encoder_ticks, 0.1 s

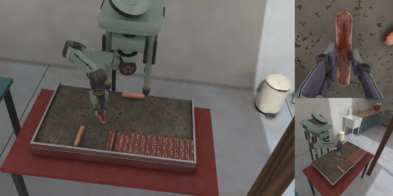R joints 73 112 -72 109 118 -98 8, 639 -93 85, -1 1 -100, 55 -83 -1, 24. Torso joints 569. Base. Camera 1789 153 1284, -74 0 -68, -8 99 9
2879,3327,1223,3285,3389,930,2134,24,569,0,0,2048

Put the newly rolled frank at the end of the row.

2817,3332,1187,3217,3367,935,2234,22,569,0,0,2048
